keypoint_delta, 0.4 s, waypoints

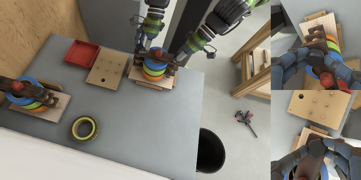R 51 509 444, -28 96 -2, -17 -3 98, 24, tips 0 -21 144, 12 21 146, -12 20 146. L 214 508 398, -20 96 19, -63 3 -77, 25, tips 0 22 145, 12 -21 147, -12 -21 146. Base. Camera 1521, 5 91 42, 100 -6 0

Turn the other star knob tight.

R499499509516501482489501483t500497500i500503500m500503500 L505500507500500477483499498t500503500i500497500m500497500 B500500500
